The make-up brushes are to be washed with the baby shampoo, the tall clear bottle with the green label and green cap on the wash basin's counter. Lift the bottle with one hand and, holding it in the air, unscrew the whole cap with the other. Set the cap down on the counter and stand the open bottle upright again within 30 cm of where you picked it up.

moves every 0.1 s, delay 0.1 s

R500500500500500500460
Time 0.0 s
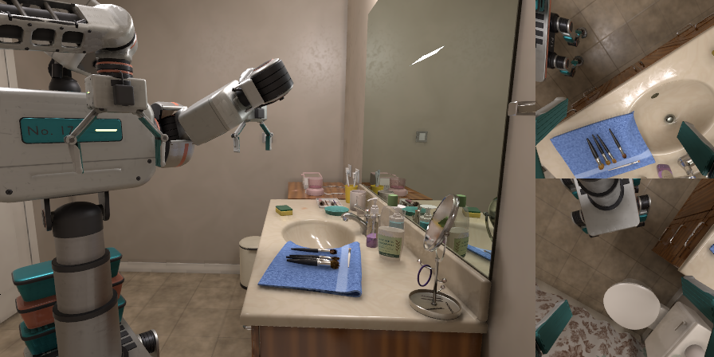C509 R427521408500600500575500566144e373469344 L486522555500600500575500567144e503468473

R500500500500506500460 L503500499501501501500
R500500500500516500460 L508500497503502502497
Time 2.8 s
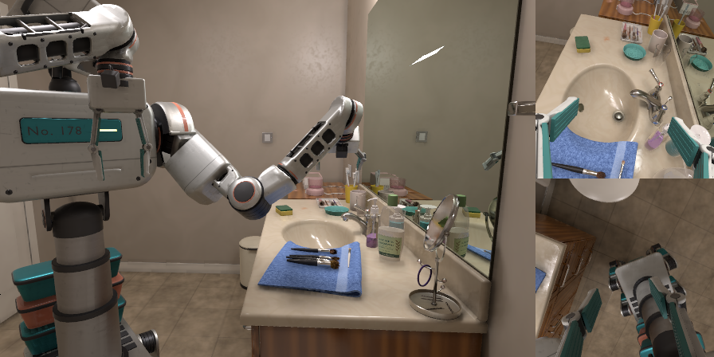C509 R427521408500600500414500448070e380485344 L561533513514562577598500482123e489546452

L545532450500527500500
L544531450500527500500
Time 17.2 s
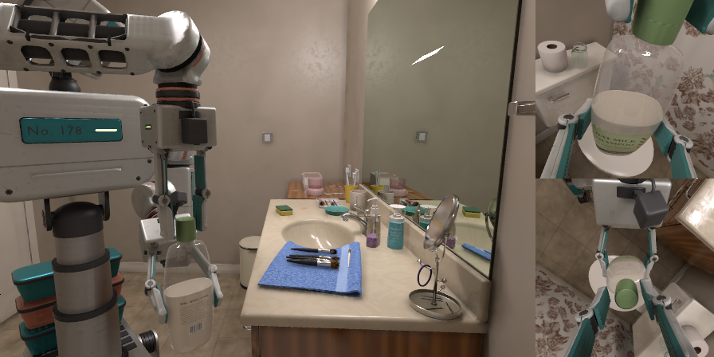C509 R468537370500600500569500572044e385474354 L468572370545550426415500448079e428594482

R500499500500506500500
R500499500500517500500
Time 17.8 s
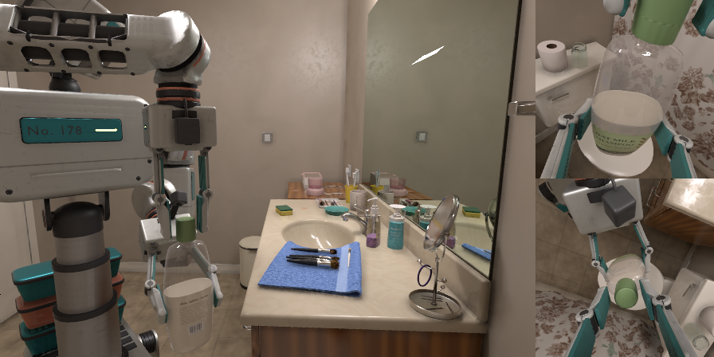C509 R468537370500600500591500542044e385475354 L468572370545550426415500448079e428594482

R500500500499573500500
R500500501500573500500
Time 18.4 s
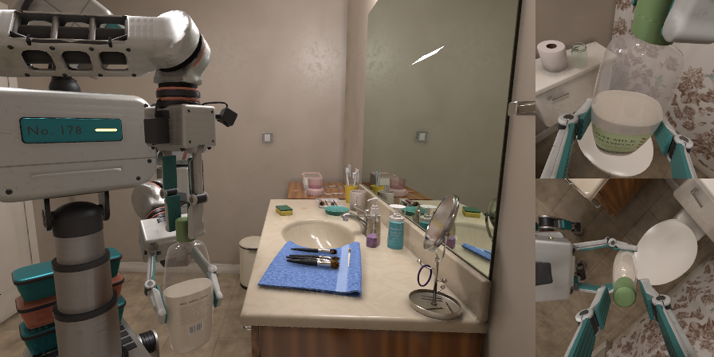C509 R468537370500600500573500432044e386477353 L468572370545550426415500448079e428593482

R500500500500574500500
R500500501500573500500
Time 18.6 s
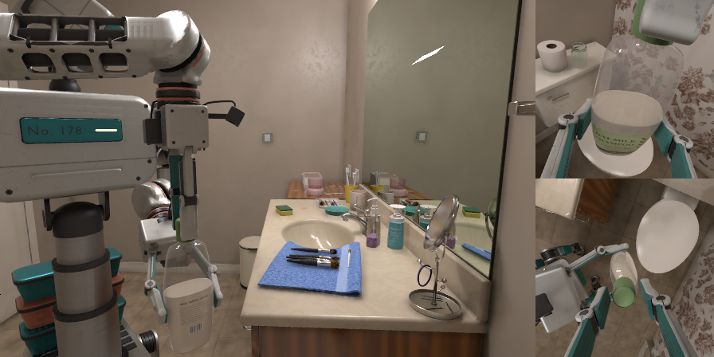C509 R468537370500600500540501408044e386479352 L468572370545550426415500448079e428594482

R499500500499573500500e501510497
R499500501500573500500
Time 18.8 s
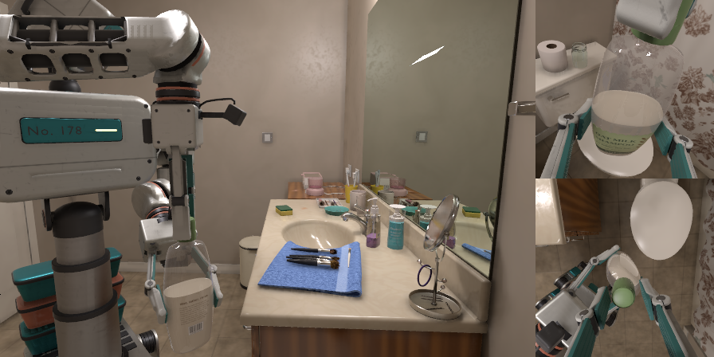C509 R468537370500600501501501400044e386480352 L468572370545550426415500448079e428594482

R500500500499574500500
R500500500500574500500
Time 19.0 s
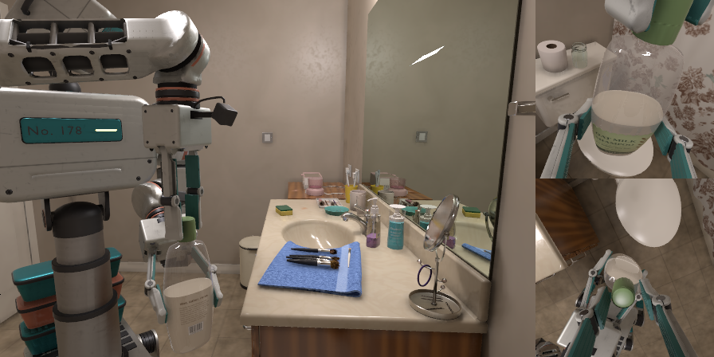C509 R468537370500600500462500408044e386482352 L468572370545550426415500448079e428594482

R500500500500574500500
R500500500500574500500
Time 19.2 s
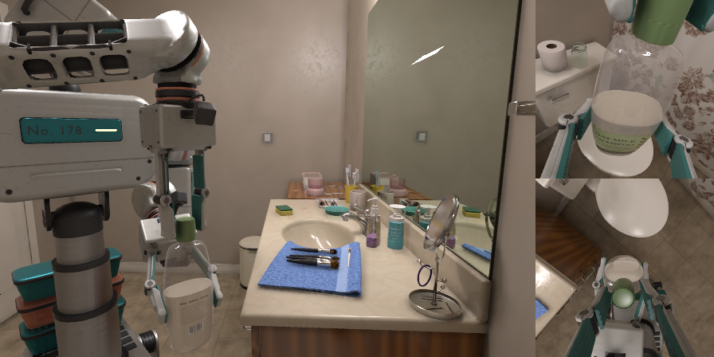C509 R468537370500600500428500430044e386483351 L468572370545550426415500448079e428594482

R500500500500574500500
R500500500500573500500e503513499
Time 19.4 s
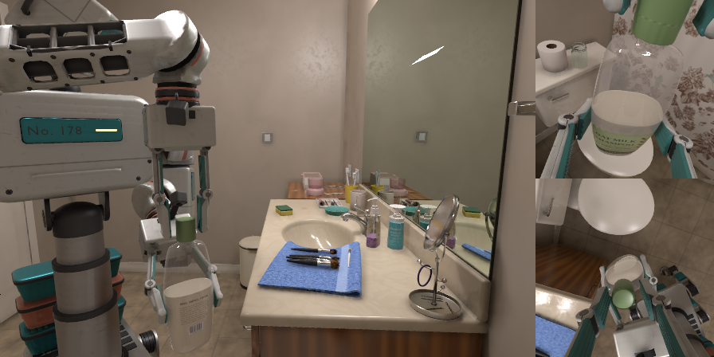C509 R468537370500600500407500464044e386484351 L468572370545550426415500448079e428594482

R500500500500573500500
R500500500500573500500
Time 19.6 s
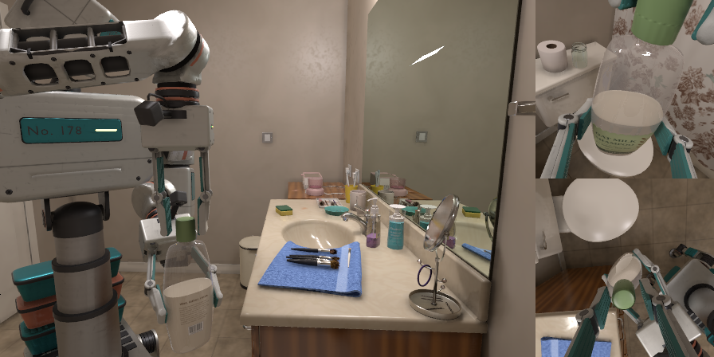C509 R468537370500600500400500503044e387486351 L468572370545550426415500448079e428594482

R500500501500574500500
R500500501500574500500
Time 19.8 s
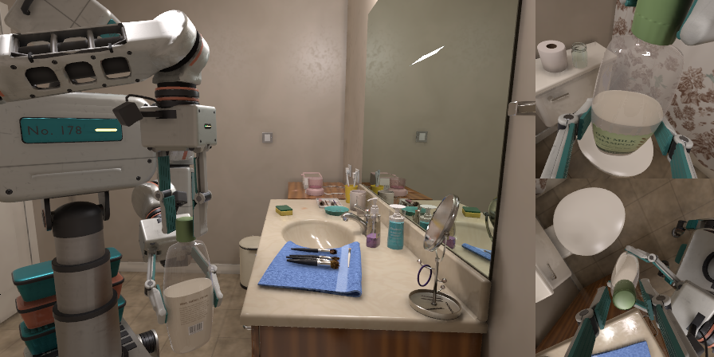C509 R468537370500600500409500542044e387488350 L468572370545550426415500448079e428593482

R500500501500568500500
R500500500500557500500
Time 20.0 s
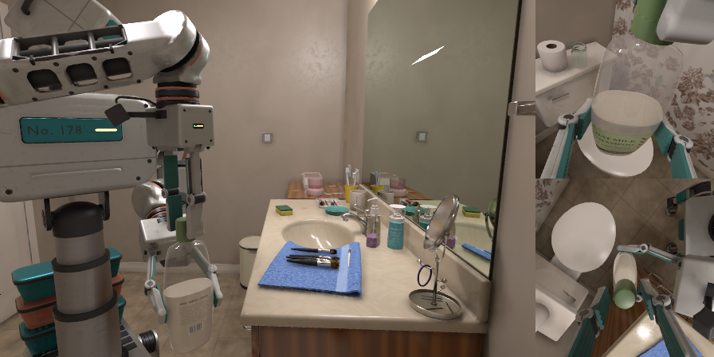C509 R468537370500600500433500574044e387490351 L468572370545550426415500448079e428593482

R500500500500540500500
R500500500500523501500
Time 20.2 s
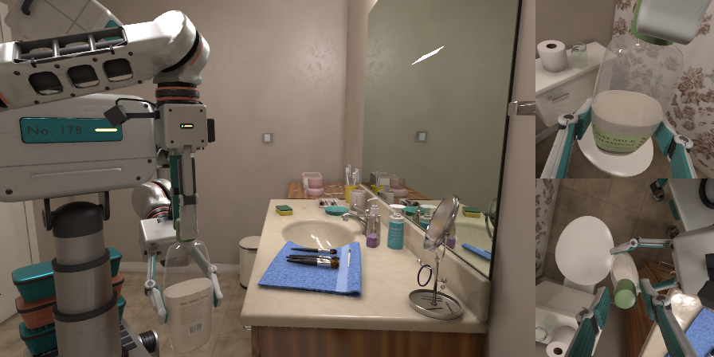C509 R468537370500600500459500591044e388491351 L468572370545550426415500448079e428593482

hold
hold
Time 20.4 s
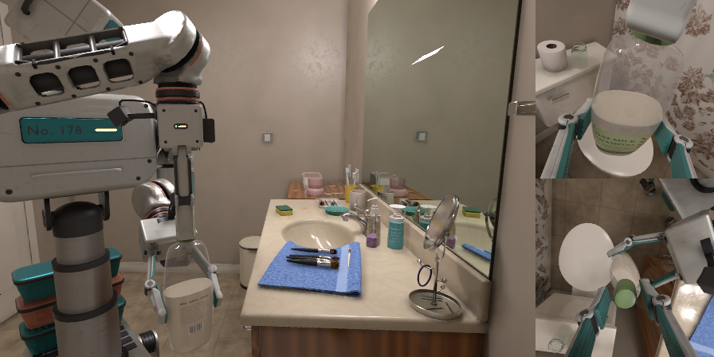C509 R468537370500600500471500596044e388492351 L468572370545550426415500448079e428593482

R499500500500501500460
R499500500500500500460
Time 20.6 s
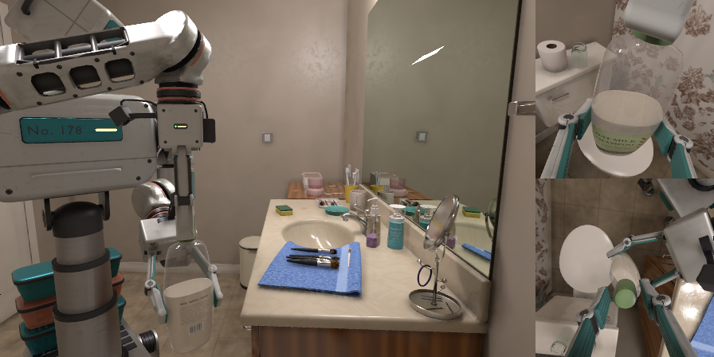C509 R468537370500600500473500596044e388492351 L468572370545550426415500448079e428593482

R499500500500500500460
hold
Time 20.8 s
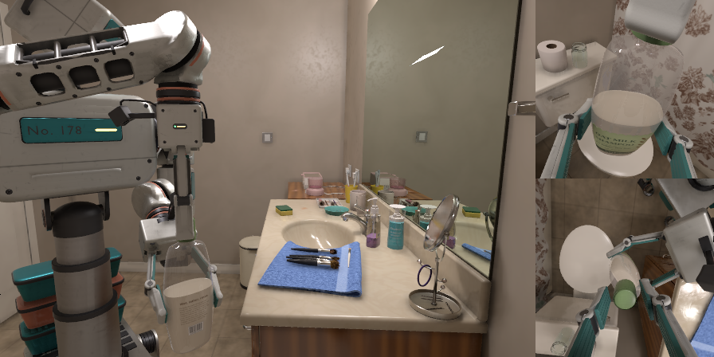C509 R468537370500600500473500596040e388492351 L468572370545550426415500448079e428593482

R500500500500500500469
hold
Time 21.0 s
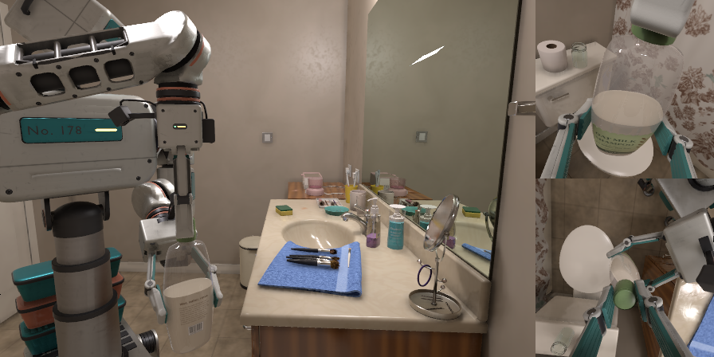C509 R468537370500600500473500596029e388492351 L468572370545550426415500448079e428593482

R500500500500494500500
R500500500500483500500
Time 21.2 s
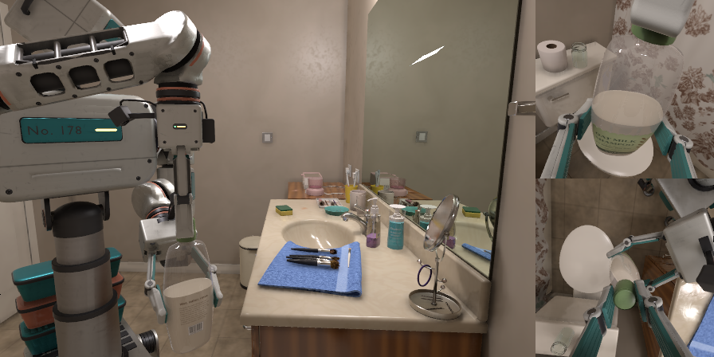C509 R468537370500600500473500596029e388492351 L468572370545550426415500448079e428593482

R500499500500466500500e499496500
R500499500500449500500
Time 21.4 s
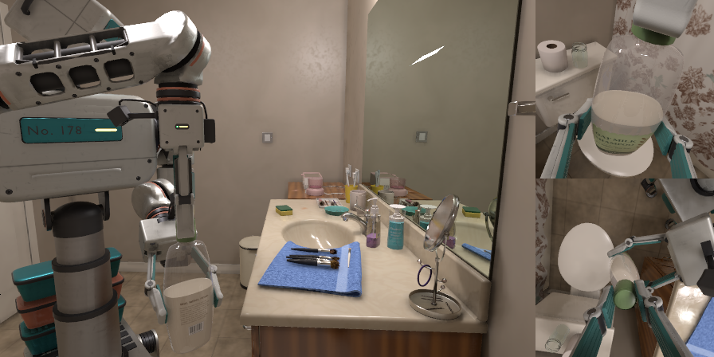C509 R468537370500600500464500593029e388492351 L468572370545550426415500448079e428593482

R500498500500436500500
R500498500500429500500
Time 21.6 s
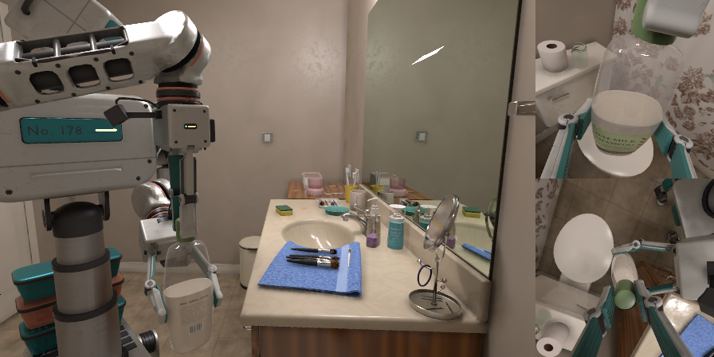C509 R468537370500600500439500579029e388491351 L468572370545550426415500448079e428594482

R500497500500426500500
R499497501500425500500
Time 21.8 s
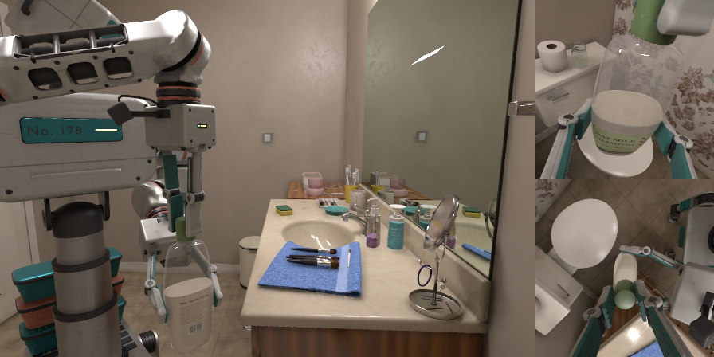C509 R468537370500600500413500550029e388489351 L468571370545550426415500448079e428594482

R499497501500425500500e499489501
R499498501500425500500
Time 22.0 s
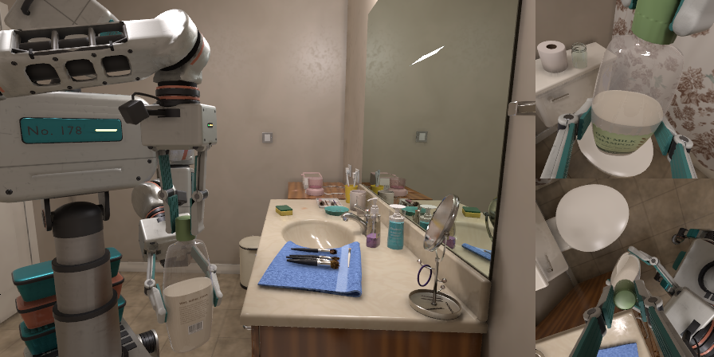C509 R468537370500600500401500511029e387487351 L468571370545550426415500448079e428594482

R499498500500425501500
R499498500500425501500
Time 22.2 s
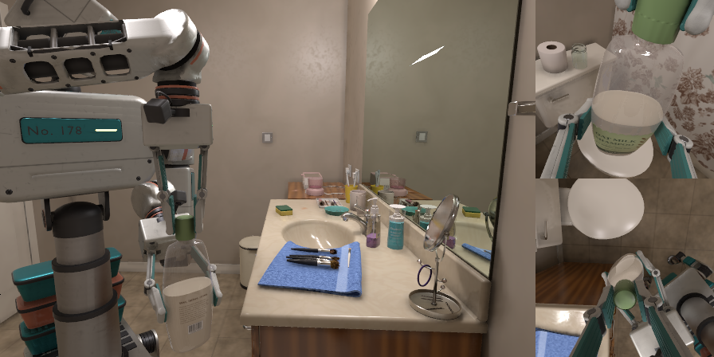C509 R468537370501600500404501471029e387485351 L468571370545550426415500448079e428594482

R499498500500425501500
R499498500500425501500
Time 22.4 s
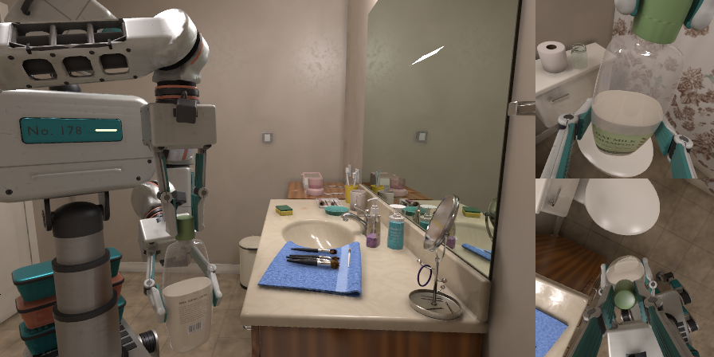C509 R468537370501600500424501435029e386484351 L468571370545550426415500448079e428594482

R499498500500425501500
R499498500499425501500
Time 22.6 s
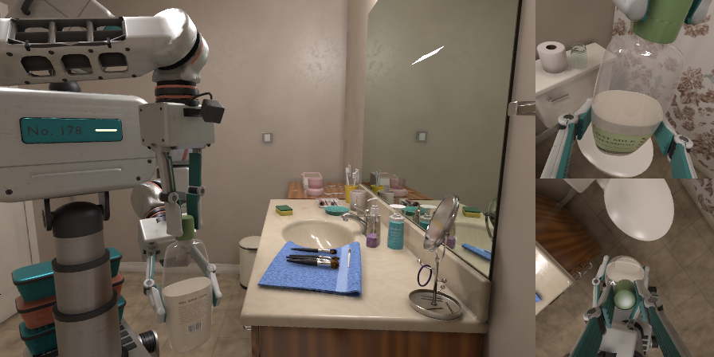C509 R468536370501600500456501410029e386482351 L468571370545550426415500448079e428594482

R499498500499432501500e501493504
R499498500499442501500
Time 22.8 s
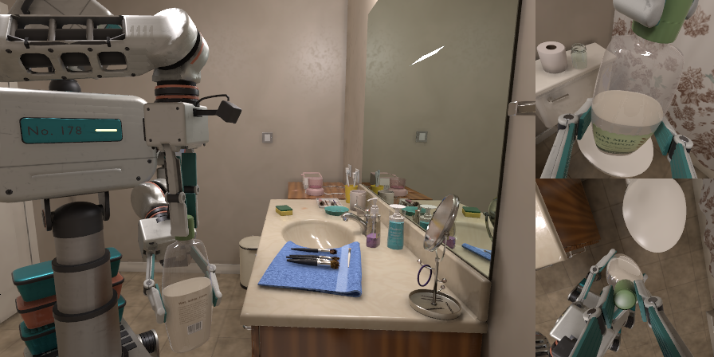C509 R468536370501600500496501400029e385480352 L468571370545550426415501448079e428594482

R499499500500459501500
R499499500500476501500
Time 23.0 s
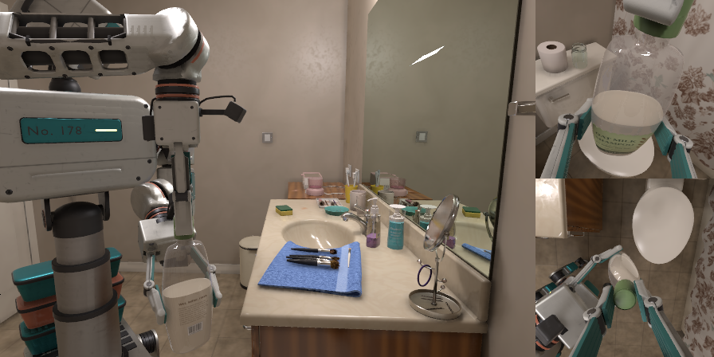C509 R468536370500600500527500404029e386479352 L468572370545550426415501448079e428594482

hold
R499500500
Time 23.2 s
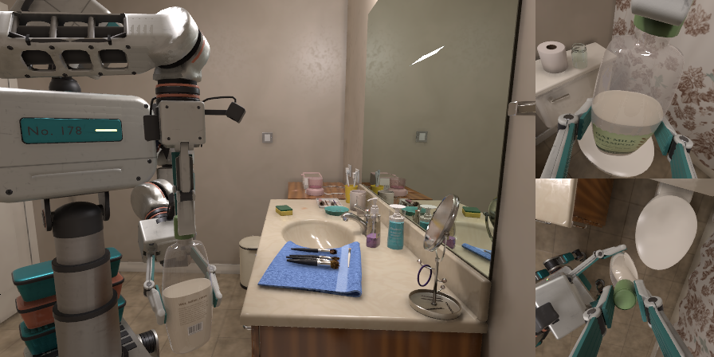C509 R468536370500600500540500408029e386479352 L468572370546550426415501448079e428594482

hold
hold
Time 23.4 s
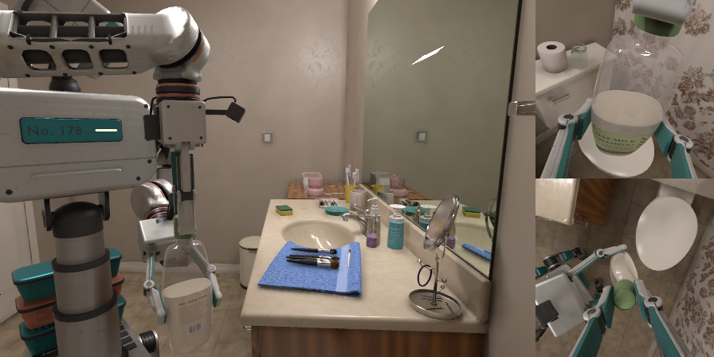C509 R468536370500600500541500409029e386479353 L468572370545550426415501448079e428594482

R499502499
R499503499500501500516
hold
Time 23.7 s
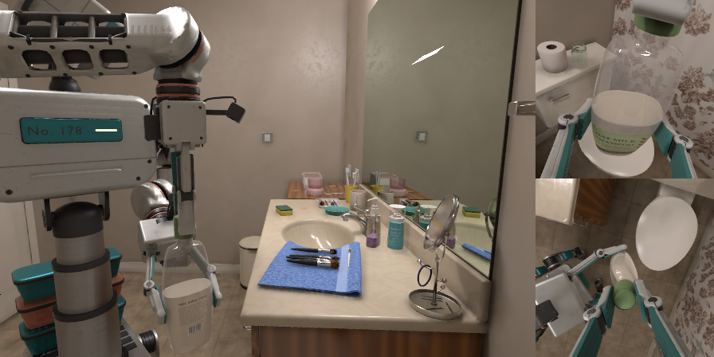C509 R468536370500600500541500409029e386479353 L468572370545550426415501448079e428594482

hold
hold
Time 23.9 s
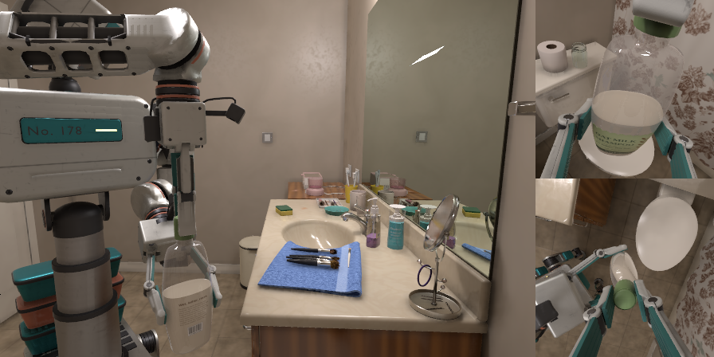C509 R468536370500600500541500409030e385479352 L468572370545550426415501448079e428594482

hold
hold
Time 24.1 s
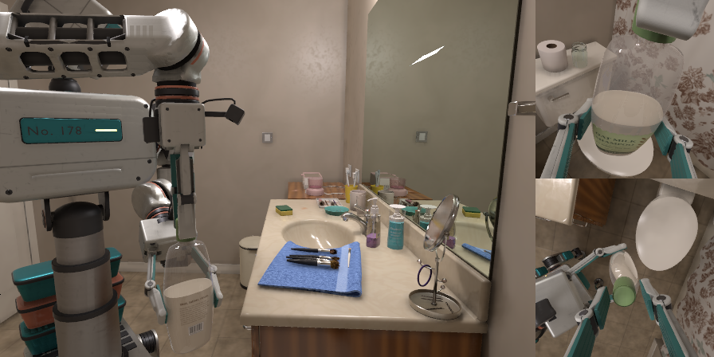C509 R468537370500600500541500409045e385479352 L468572370545550426415500448079e428594482

hold
R500500500501500498500
R500501500502500495500
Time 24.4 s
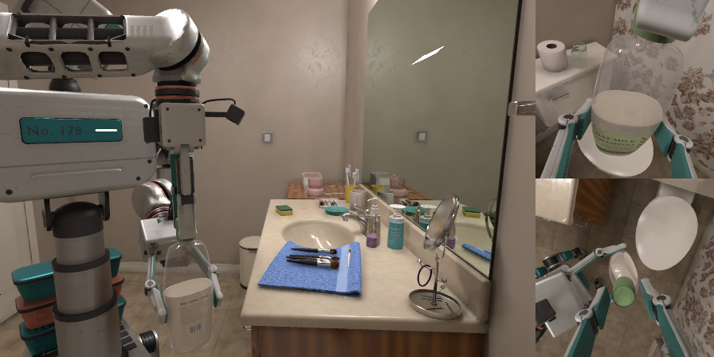C509 R468537370500600500541500409045e385479352 L468572370545550426415500448079e428594482

R499501500504500491500
R499501500505500488500
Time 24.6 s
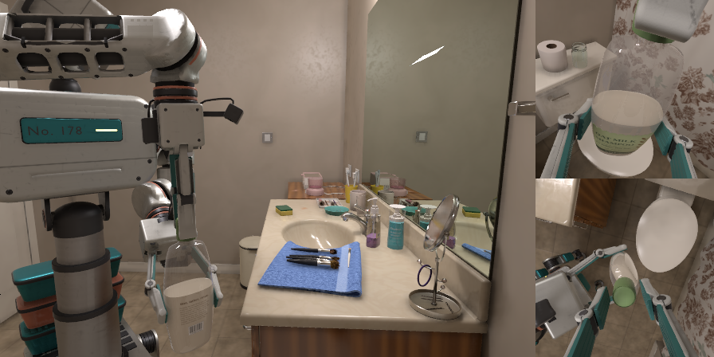C509 R468537370503600501541500409045e385480351 L468572370545550426415500448079e428594482

R499501500507500484500
R499500500508500481500
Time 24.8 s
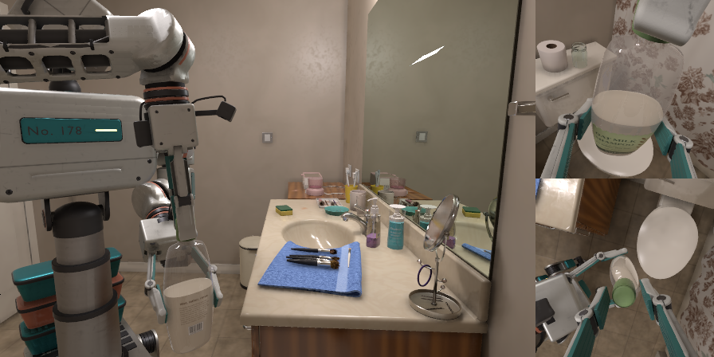C509 R468537370509599504541500409045e382481347 L468572370545550426415500448079e428594482

R498500500510500479500
R498499499510500478500
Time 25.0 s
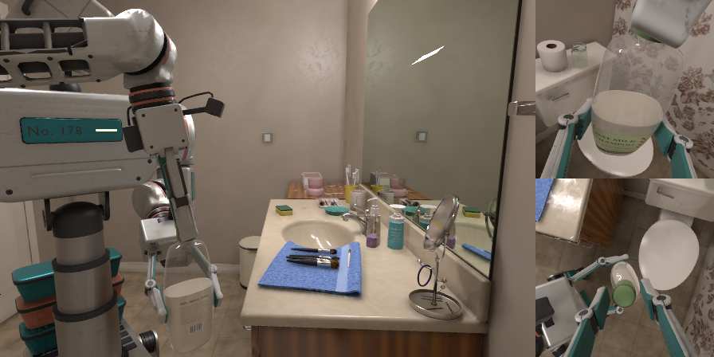C509 R468537370520598508541500409045e377485341 L468572370545550426415500448079e428594482

R498499499510500478500
R499500500510500478500
